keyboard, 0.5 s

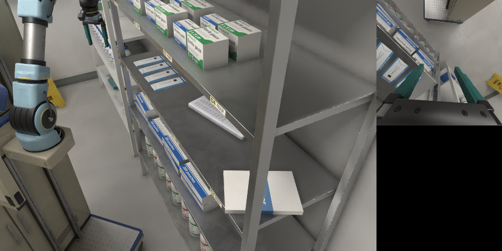R -450 561 1374, 0 100 0, -94 0 34, 80. Camera 1664, -3 62 79, 100 4 0

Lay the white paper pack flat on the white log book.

> f48
